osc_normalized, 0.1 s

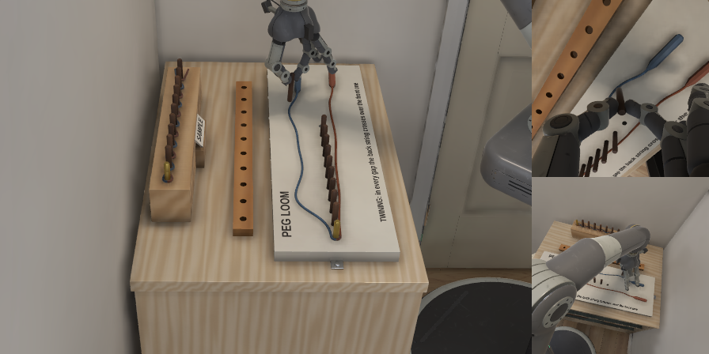R 638 182 922, 0 -3 -100, -22 -97 2, 6, tips 0 -14 175, 30 103 173, 0 15 177, -30 100 175. Base. Camera -327 1425 1862, 50 -60 -62, -76 -65 2

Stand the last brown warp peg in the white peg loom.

[-0.146, 0.005, -0.003, -0.009, 0.000, -0.007, 1.00, 0.000, 0.000, 0.000, 0.000, 0.000, 0.000, 0.000, 0.000, 0.000, 0.000, 0.000, 0.000, 0.000, 0.000, 0.000]
